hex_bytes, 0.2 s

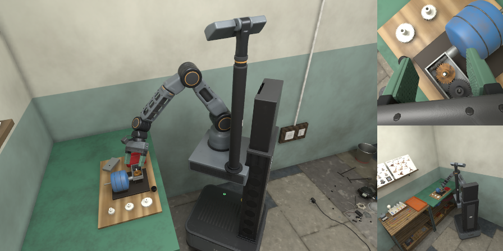R -306 785 852, -20 71 -67, -96 0 27, 64. Base. Camera 931, -3 56 83, 100 6 0

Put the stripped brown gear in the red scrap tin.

7AB7FE85A8177FE7ECBD5800800800
